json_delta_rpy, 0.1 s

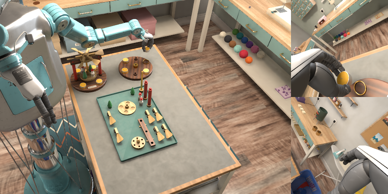R 439 -115 615, 0 0 -100, 100 -8 0, 96, tips 15 -12 123, 21 106 124, 4 106 125. L 86 800 140, 0 0 -100, 2 -100 0, 31, tips 15 -24 124, 24 -70 125, 7 -70 125. Base. Camera 966 -324 1208, -42 54 -73, 76 65 4

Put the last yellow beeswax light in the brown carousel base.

{"left": {"position": {"x": -0.8, "y": 1.5, "z": -16.4}, "grip": 0.18}}
